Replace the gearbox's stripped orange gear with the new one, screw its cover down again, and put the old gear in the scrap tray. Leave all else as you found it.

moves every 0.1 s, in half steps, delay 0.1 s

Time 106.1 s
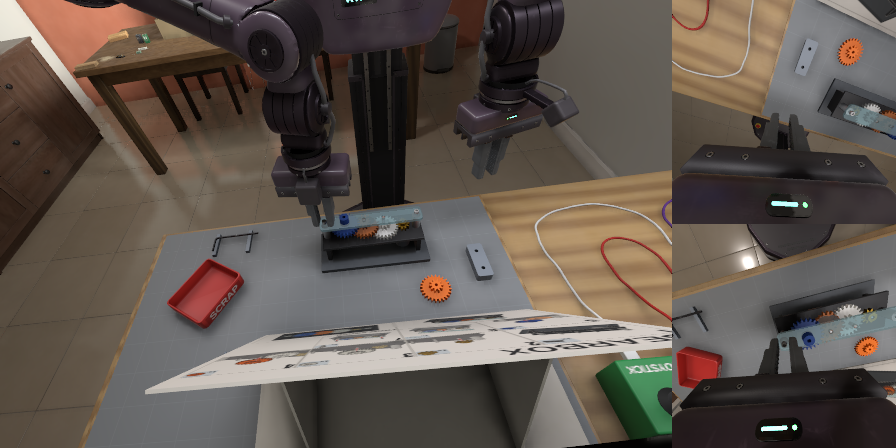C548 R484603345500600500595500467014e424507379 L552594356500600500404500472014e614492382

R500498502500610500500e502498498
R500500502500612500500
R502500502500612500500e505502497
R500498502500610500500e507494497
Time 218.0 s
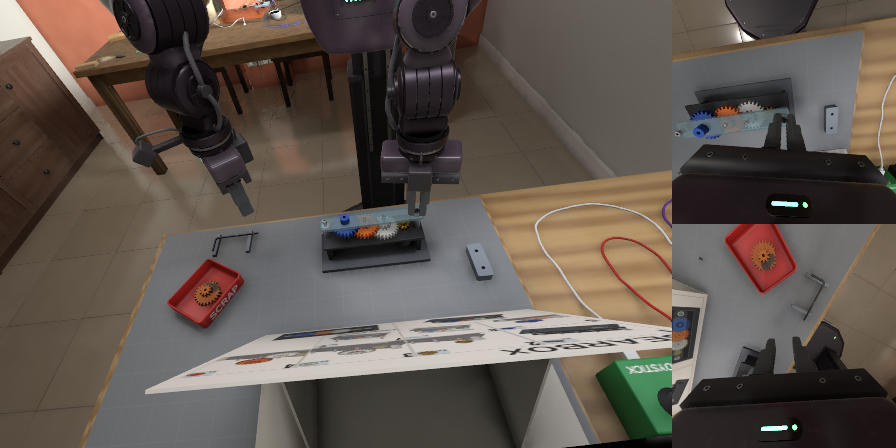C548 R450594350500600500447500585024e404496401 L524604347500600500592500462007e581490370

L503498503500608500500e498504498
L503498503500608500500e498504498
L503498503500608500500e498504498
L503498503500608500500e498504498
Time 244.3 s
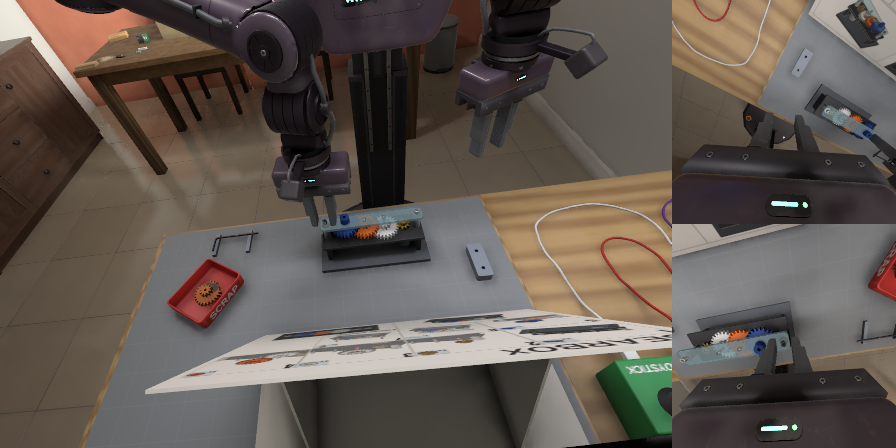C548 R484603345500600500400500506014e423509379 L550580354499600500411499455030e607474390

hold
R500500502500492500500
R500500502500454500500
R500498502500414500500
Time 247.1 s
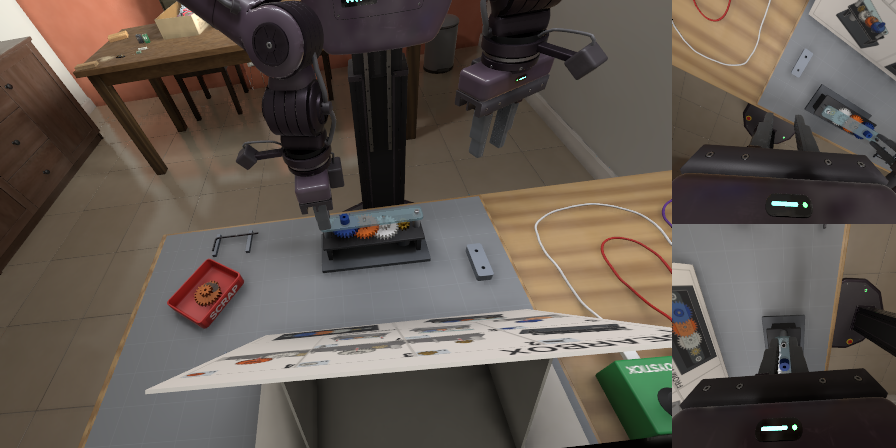C548 R484603345500600500471500596014e429495379 L550580354499600500411499455030e607474390

R500500502500392500500
R500498502500398500500
R500498502500438500500
R500498502500478500500
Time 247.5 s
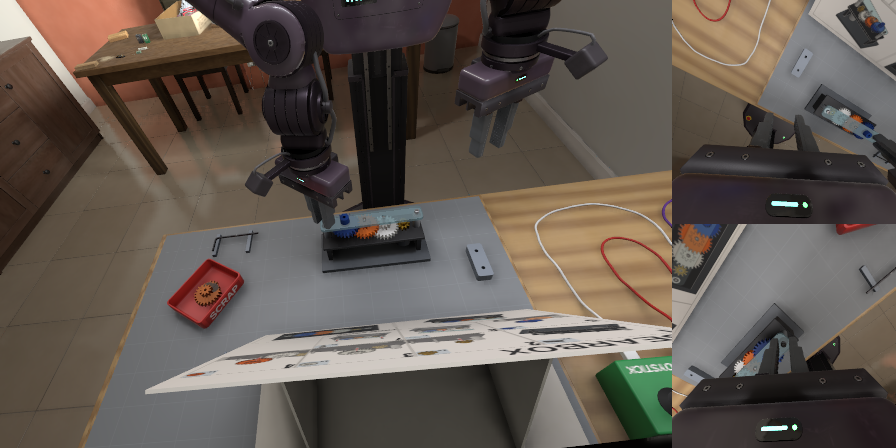C548 R484603345500600500417500557014e432492380 L550580354499600500411499455030e607474390

hold
hold
R500500502500502500486
hold
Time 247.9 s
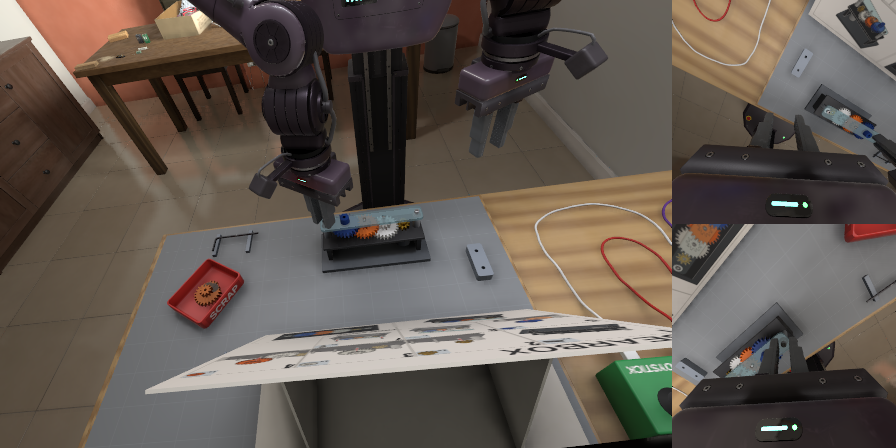C548 R484603345500600501417500555014e432492379 L550580354499600500411499455030e607474390

hold
hold
R500498502
hold
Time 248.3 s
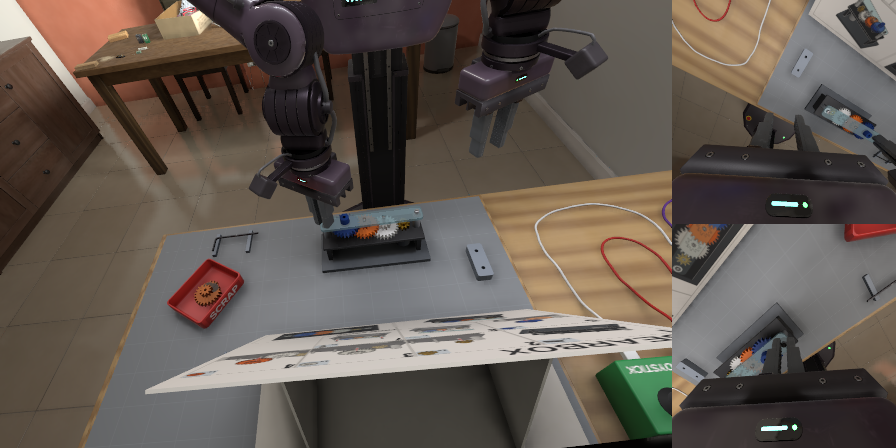C548 R484603345500600501417500555007e432492379 L550580354499600500411499455030e607474390

R500498502498508500500
R500498502498546500500
R500498502500586500500
R500498502500604500500
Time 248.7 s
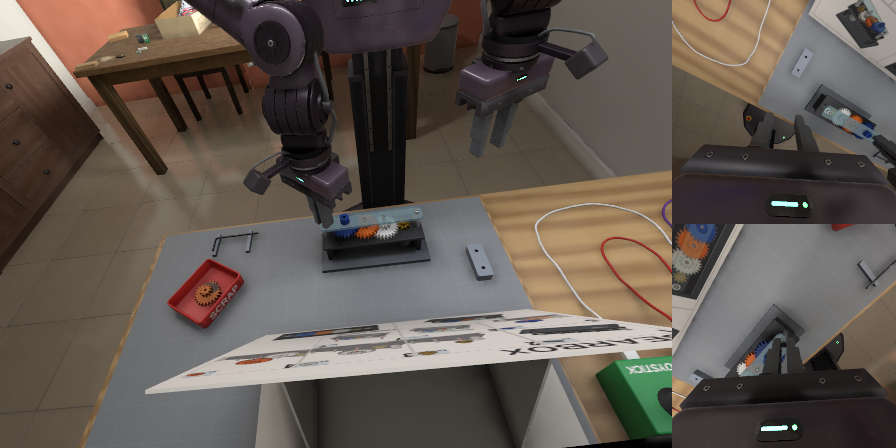C548 R484603345500600500440500580007e430494379 L550580354499600500411499455030e607474390

R500498502500608500500
R500498502500608500500e491522496
R500498502500608500500
R500498502500608500500
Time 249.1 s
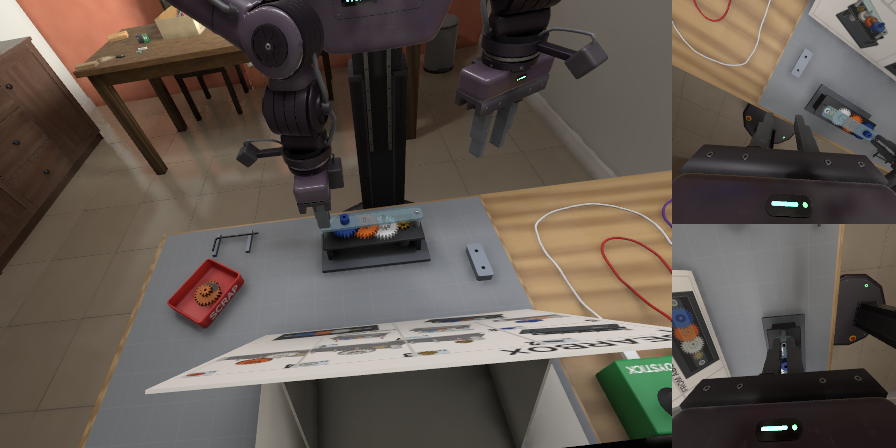C548 R484603345500600500517500598007e427500379 L550580354499600500411499455030e607473390

R500498502500608500500
R500498502500608500500
R500498502500608500500e497520497
R500498502500610500500
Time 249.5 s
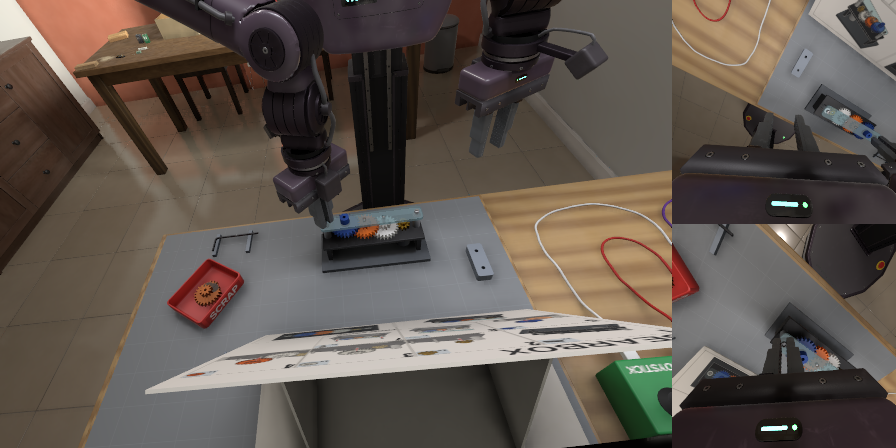C548 R484603345500600500584499555007e425505378 L550580354499600500411499455030e607474390

R500498502500608502500
R500498502500608502500e503506497
R500498502500608500500e504496499
R500498502500608500500
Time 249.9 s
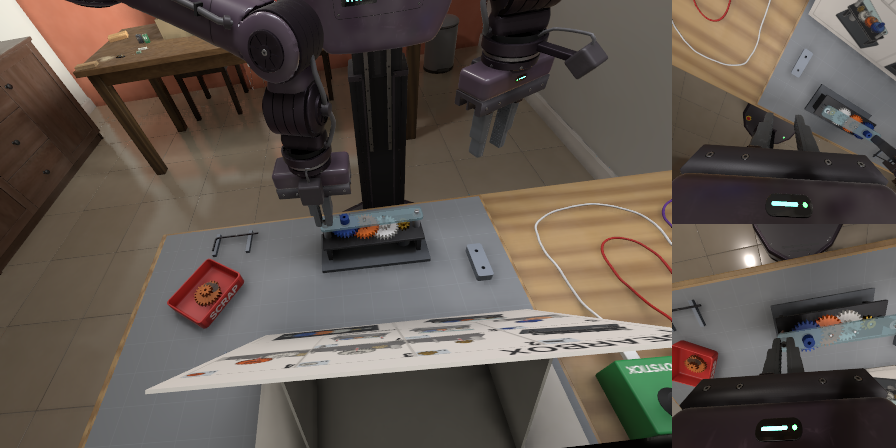C548 R484604345500600500597500475007e424507378 L550580354499600500411499455030e607474390

R500498502500608502500e505500497
R498498502500608502500e509496496
R498498502500608502500e500504498
R498498502500610500500e504496499
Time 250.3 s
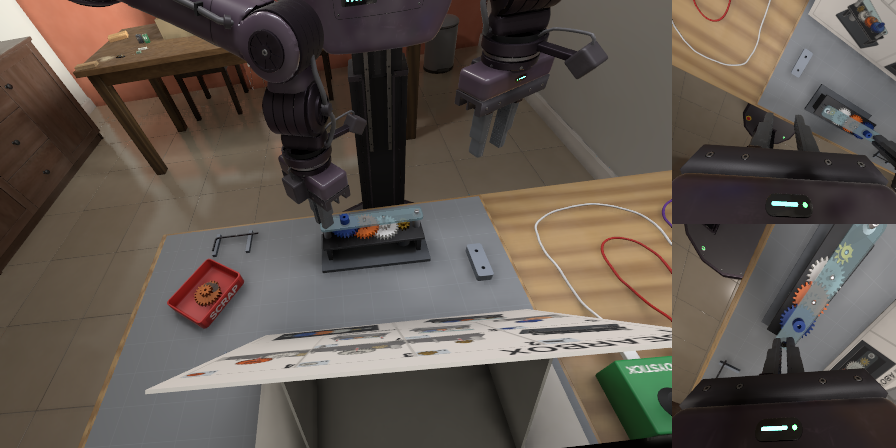C548 R484604345500600500548500412007e424508378 L550580354499600500411499455030e607474390

R498498502500608500500
R500498502500608502500e505502497
R498498502500608502500e505500497
R498498502500608500500e502504498
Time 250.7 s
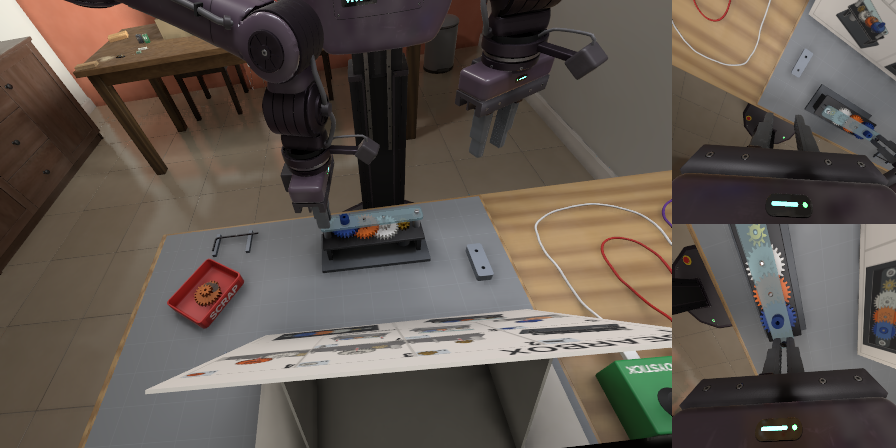C548 R484604345500600500468500405007e424507378 L550580354499600500411499455030e607474390

R498498502500608500500e504496499
R498498502500610500500
R498498502500608502500e498510498
R500498502500608502500
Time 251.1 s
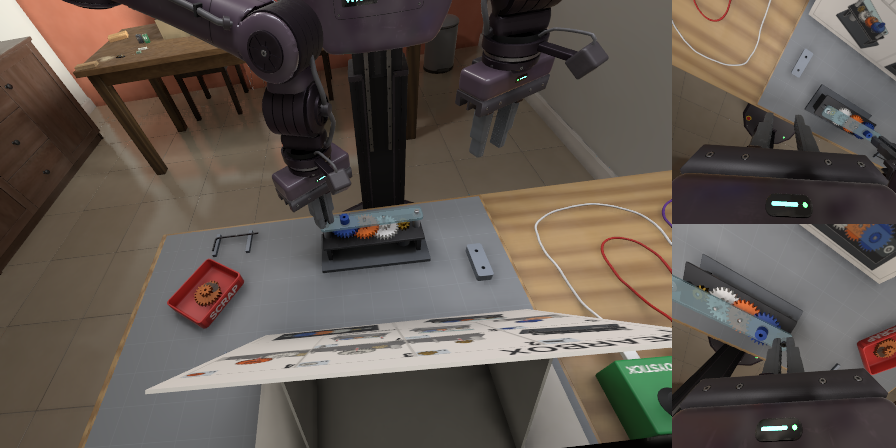C548 R484604345500600500409500459007e423508378 L550580354499600500411499455030e607474390

R500498502500600500500
R500498502500562500500
R500498502500522500500
hold
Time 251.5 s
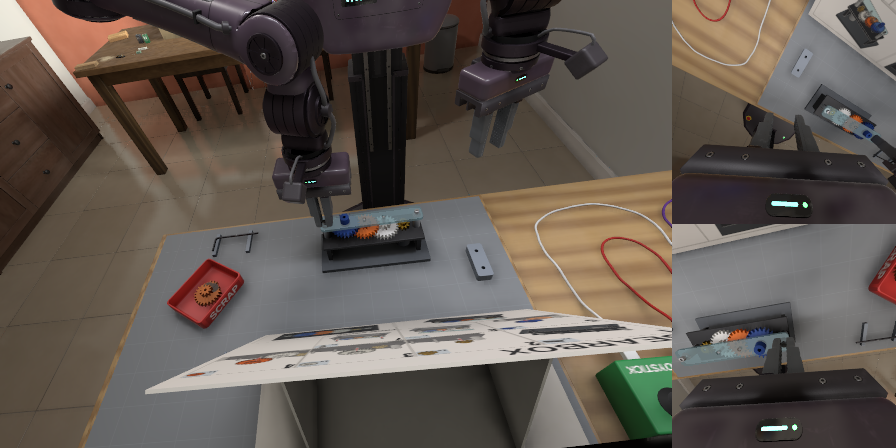C548 R484604345500600500400500506007e423511378 L550580354499600500411499455030e607474390

hold
R500498502500500500514
R500498502498500500507
hold
hold
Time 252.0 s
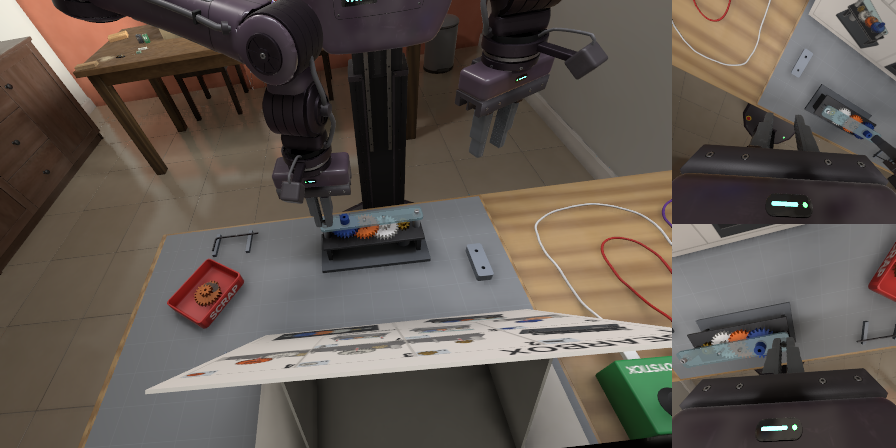C548 R484604345500600500400500506010e422511378 L550580354499600500411499455030e607474390

hold
hold
R499498504500492500500
R499498504500454500500e509486498
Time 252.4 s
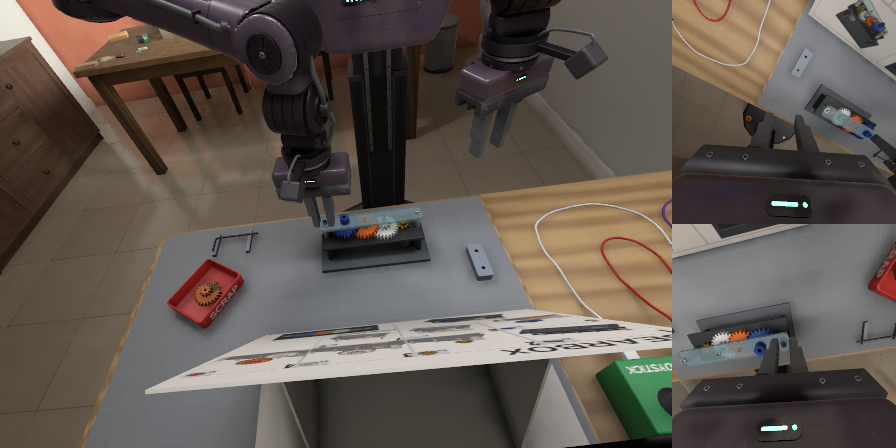C548 R484603345500600500400500504014e422511378 L550580354499600500411499455030e607474390

R500500502500414500500
R502500502500396500500
R500498502500392500500e511482498
R500498502500392500500
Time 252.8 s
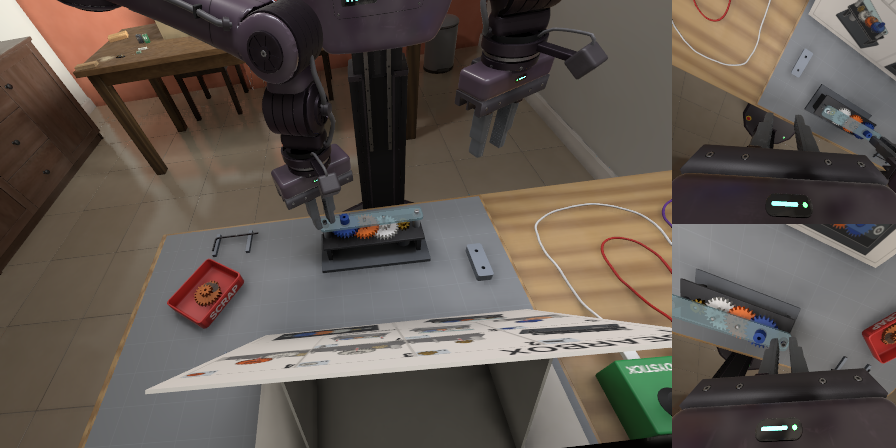C548 R484604345500600500423500437014e424507378 L550580354500600500411499455030e607474390

R500498502500392500500e513476499
R502500502500392500500
R502498502500392500500
R500498502500392500500e515476499
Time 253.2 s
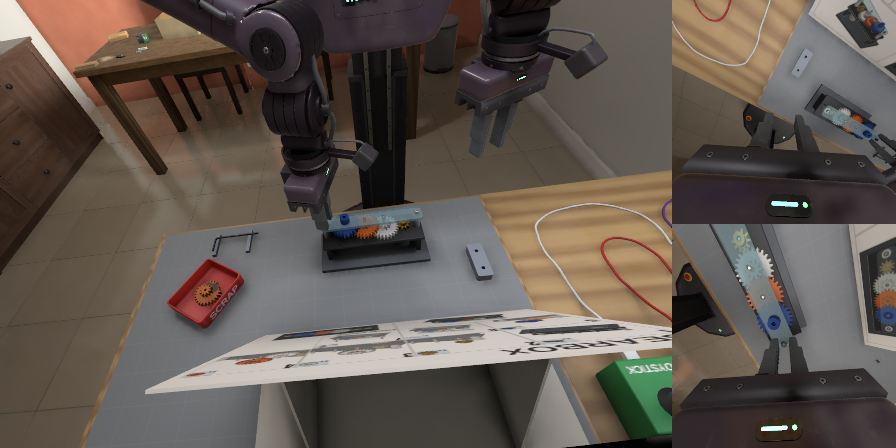C548 R484604345500600500494500400014e426502378 L550580354499600500411499455030e607474390

R500498502500392500500
R500498502498390500500
R500498502498390500500e516476501
R500498502500392500500
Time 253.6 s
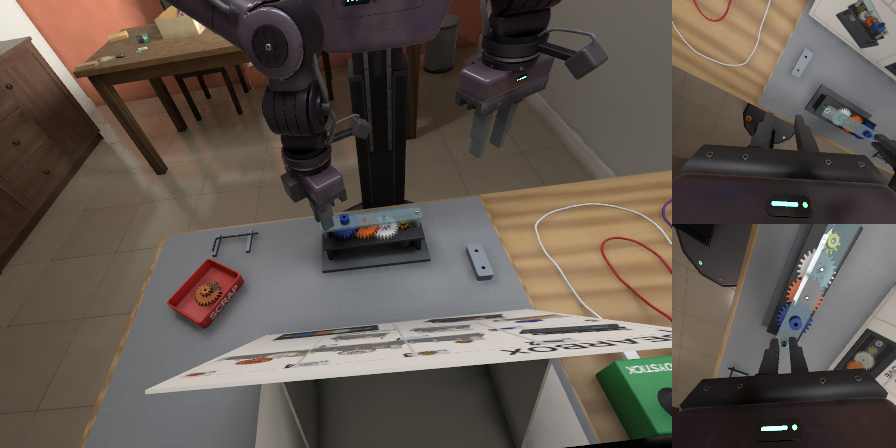C548 R484604345500600500569500428014e429497379 L550580354500600500411499455030e607474390

R500498502500392500500e506496499
R500498502500392500500
R500500502500392500500e498506498
R500498502500392500500
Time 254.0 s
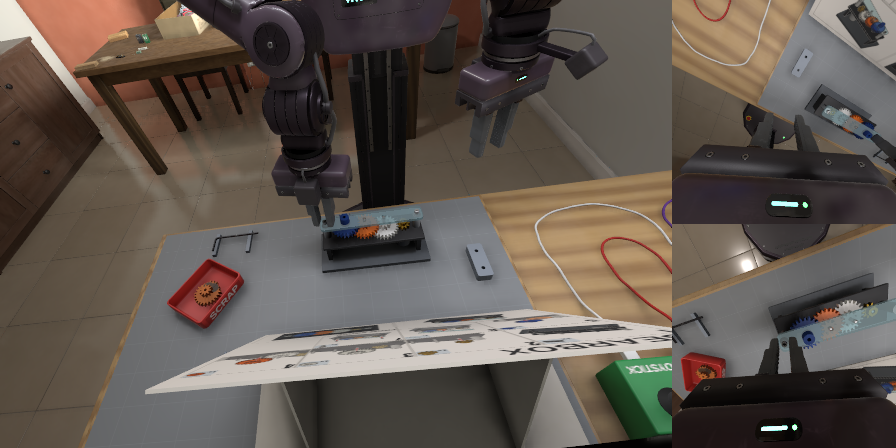C548 R484603345500600500600500502014e429495379 L550580354499600500411499455030e607474390

R500500502500392500500e498506498
R502498502500392500500
R500500502500392500500e500504498
R500498502500392500500
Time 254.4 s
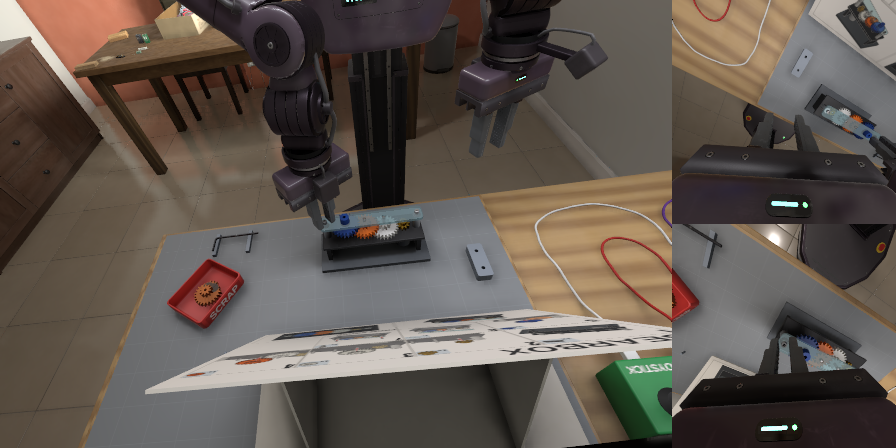C548 R484604345500600500567500575014e430495379 L550580354499600500411499455030e607474390

R500498502500392500500e500506498
R500498502500392500500
R500500502500392500500e498506498
R500498502500392500500
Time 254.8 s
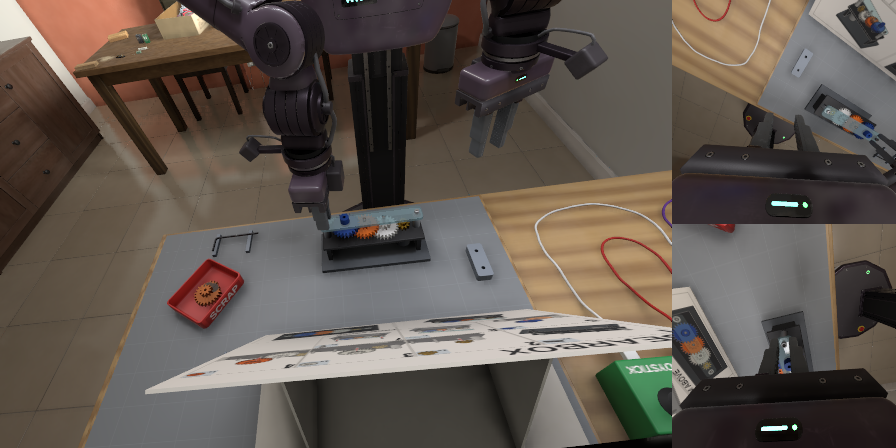C548 R484604345500600500491500600014e429496379 L550580354499600500411499455030e607474390

R500500502500392500500
R500498502500392500500
R501498504500400500500
R500498502500438500500
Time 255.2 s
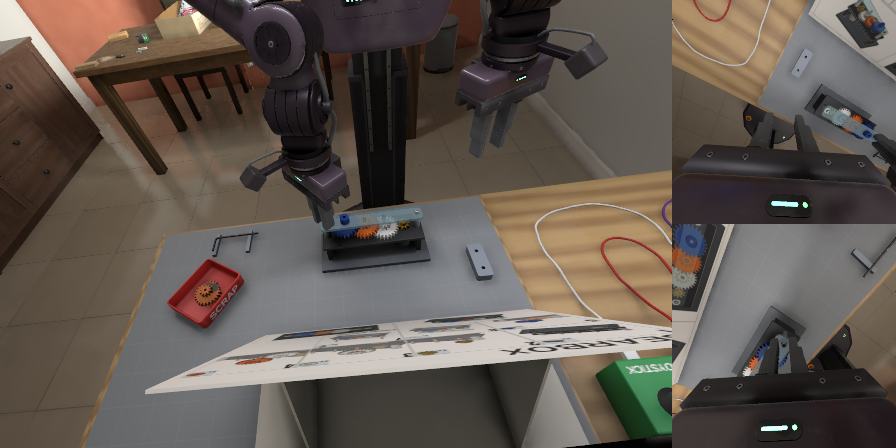C548 R484604345500600500423500563014e432492380 L550580354499600500411499455030e607474390

R500500502500478500500
hold
R500498502500500500500
hold
R500498502500500500486
hold
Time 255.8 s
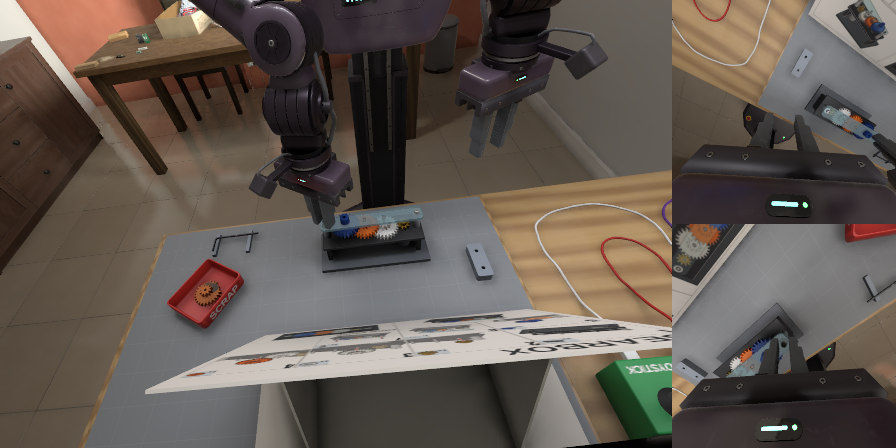C548 R484604345500600500416500555014e432491380 L550580354499600500411499455030e607474390

hold
hold
hold
hold
R500498502500508500500
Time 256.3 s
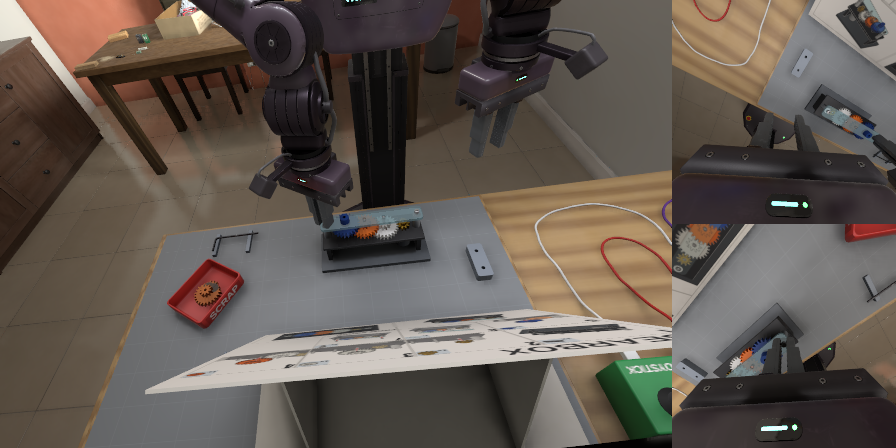C548 R484604345500600500417500555007e432491380 L550580354499600500411499455030e607474390

R500498502500546500500
R500498502500586500500
R500498502500604500500
R500498502500608500500
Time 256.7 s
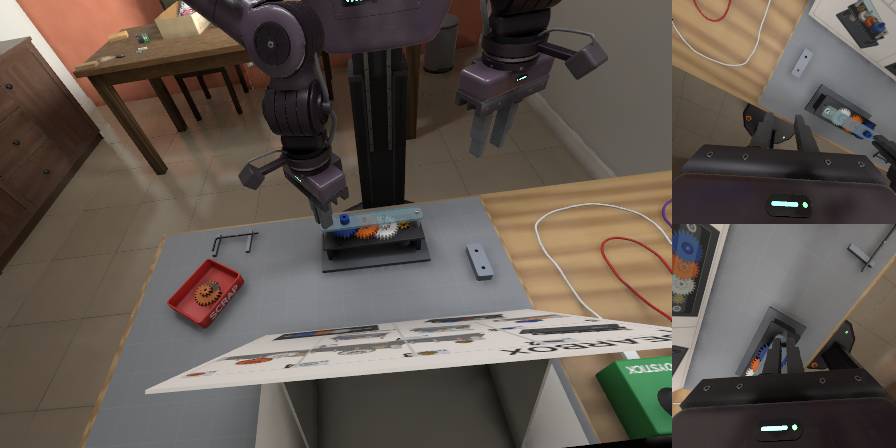C548 R484604345500600500457500590007e430495379 L550580354499600500411499455030e607474390

R500498502500608500500
R500498502500608500500e493522496
R500498502500608500500
R500498502498608500500
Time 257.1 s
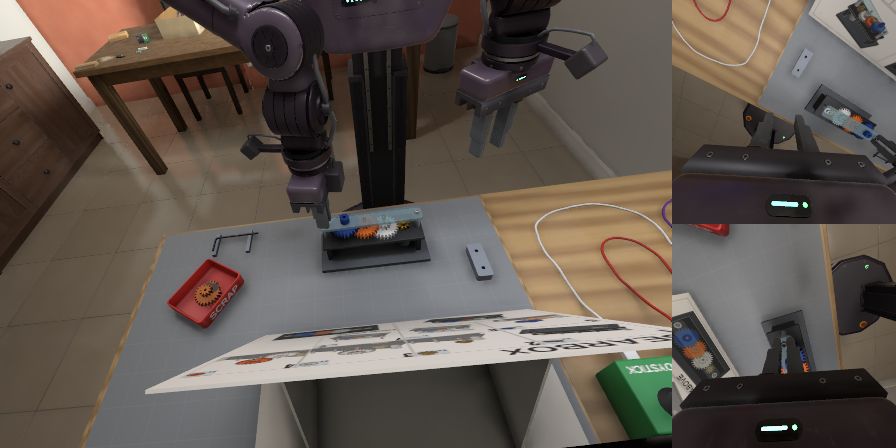C548 R484604345500600501537499593007e427500379 L550580354499600500411499455030e607474390

R500498502498608500500
R500498502500608500500
R500498502500608500500e499520496
R500498502500608500500
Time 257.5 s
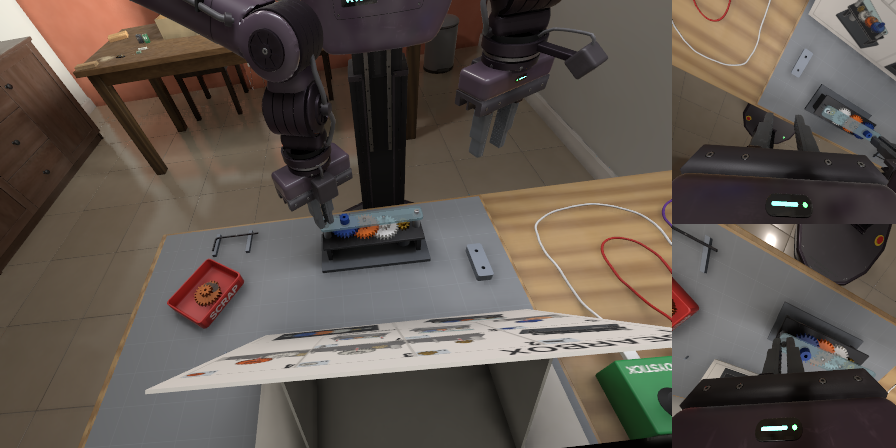C548 R484604345500600500593500536007e424506378 L550580354499600500411499455030e607474390

R500498502500608502500
R500498502500608502500e505502497
R500498502500608500500e504496499
R500498502500608500500e502502498
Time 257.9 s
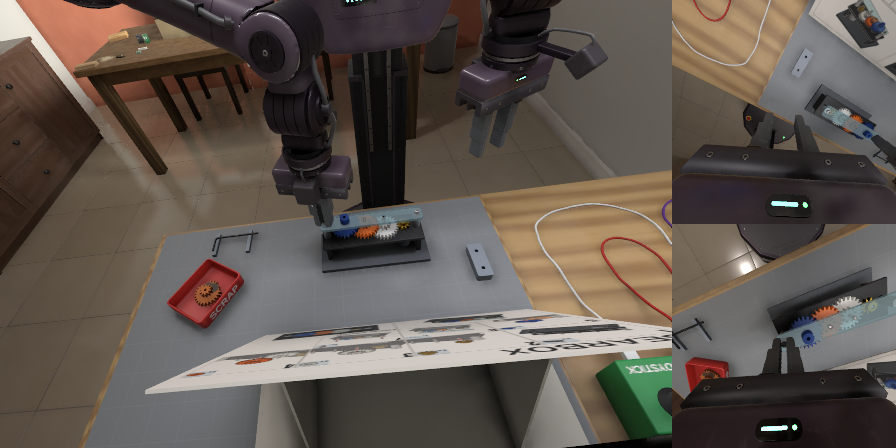C548 R484604345500600500590500456007e424507378 L550580354499600500411499455030e607474390

R498498502500608500500e502500498
R498498502500608500500e502502498
R498498502500610502500e505500497
R498498502500610502500e509498496
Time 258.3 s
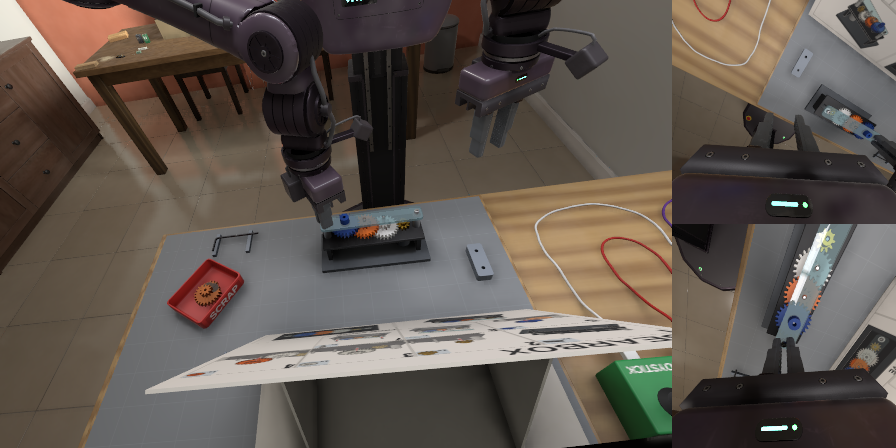C548 R484604345500600500529500404007e424508378 L550580354499600500411499455030e607474390

R498498502500608500500e502502498
R498498502500608500500e504496499
R498498502500608500500
R498498502500608502500e505500497
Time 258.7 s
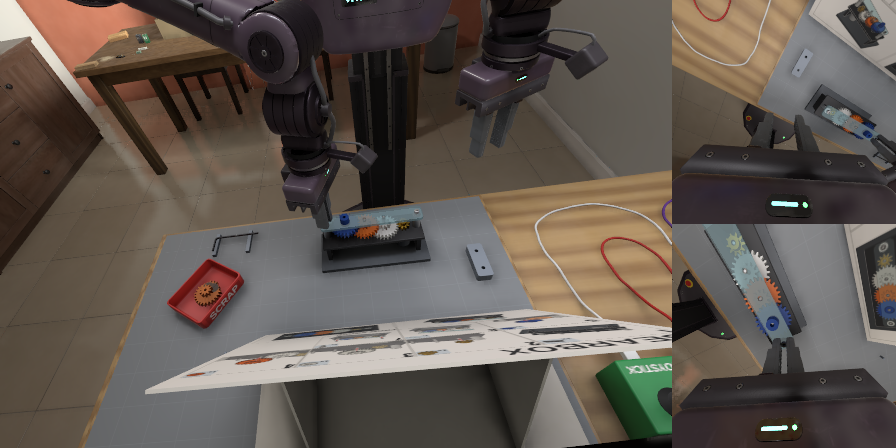C548 R484604345500600500450500414007e424508378 L550580354499600500411499455030e607474390

R498498502500608502500e507494497
R500498502500608500500
R500498502500608500500e498516498
R500498502500600500500
